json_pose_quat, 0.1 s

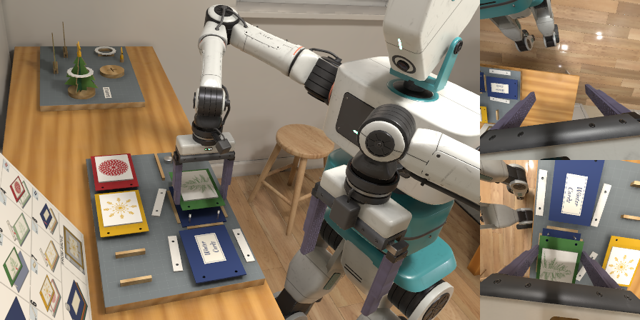R 363 -276 73, 0 0 -100, 96 -27 0, 107. L 400 183 260, 0 0 -100, 0 100 0, 128. Base. Camera 872 478 792, -53 -65 -55, -82 56 12
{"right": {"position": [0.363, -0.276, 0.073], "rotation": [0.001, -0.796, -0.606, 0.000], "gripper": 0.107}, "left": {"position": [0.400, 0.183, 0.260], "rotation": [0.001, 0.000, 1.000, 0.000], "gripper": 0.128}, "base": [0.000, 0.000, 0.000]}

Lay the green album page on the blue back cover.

{"right": {"position": [0.363, -0.270, 0.071], "rotation": [0.000, -0.796, -0.605, 0.000], "gripper": 0.102}}
